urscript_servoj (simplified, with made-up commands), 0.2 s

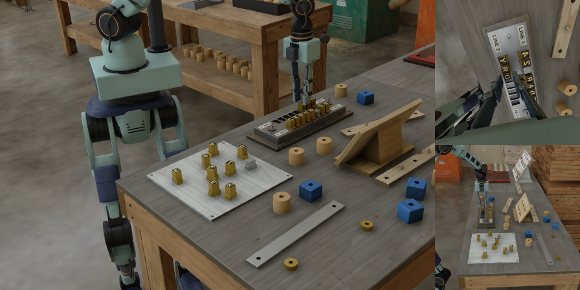R joints -46 45 21 88 -19 51 -38, 311 484 75, 0 1 -100, 93 36 0, 27. Torso joints 400. Base. Camera 1637 -174 704, -85 24 -47, 31 95 -7
servoj([-0.8012, 0.7808, 0.3605, 1.5307, -0.3273, 0.8837, -0.6706])
rq_move(205)
set_torso([0.400])
set_base([0.000, 0.000, 0.0000])

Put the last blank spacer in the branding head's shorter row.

servoj([-0.7516, 0.7343, 0.3503, 1.5636, -0.3006, 0.8907, -0.6522])
set_base([0.000, 0.000, -0.0001])
